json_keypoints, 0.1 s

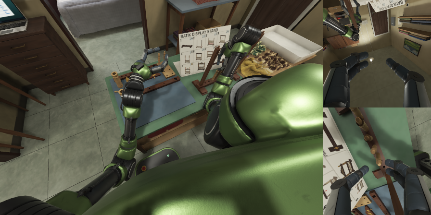R 463 -652 164, -2 0 -100, -94 33 2, 37, tips 0 -28 145, 12 26 147, -12 27 147. L 492 -222 362, 24 -94 23, 91 30 27, 39, tips 0 29 145, 12 -28 146, -12 -27 146. Base. Head -26 61. Camera 92 -31 673, 43 -21 -88, -43 -90 0
{"right": {"points": [465.8, -651.6, 284.4, 489.9, -661.1, 163.8, 436.1, -642.4, 165.1], "thumb": [0.0, -27.8, 145.3], "index": [11.5, 25.7, 146.7], "middle": [-11.5, 26.8, 146.8]}, "left": {"points": [462.9, -108.7, 333.9, 519.3, -212.7, 369.8, 465.0, -230.7, 353.8], "thumb": [0.0, 29.0, 145.1], "index": [11.5, -27.9, 146.4], "middle": [-11.5, -27.3, 146.2]}, "base": [0.0, 0.0, 0.000], "head": [-0.449, 1.067]}

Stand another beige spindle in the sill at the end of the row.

{"right": {"points": [478.9, -631.7, 343.1, 520.9, -651.3, 228.0, 459.5, -636.1, 220.6], "thumb": [0.0, -31.2, 145.4], "index": [11.5, 29.7, 146.9], "middle": [-11.5, 29.5, 146.9]}, "left": {"points": [463.1, -108.5, 333.8, 519.6, -212.5, 369.6, 465.0, -230.6, 353.6], "thumb": [0.0, 29.3, 145.0], "index": [11.5, -27.5, 146.3], "middle": [-11.5, -27.4, 146.1]}, "base": [0.0, 0.1, 0.000], "head": [-0.447, 1.067]}
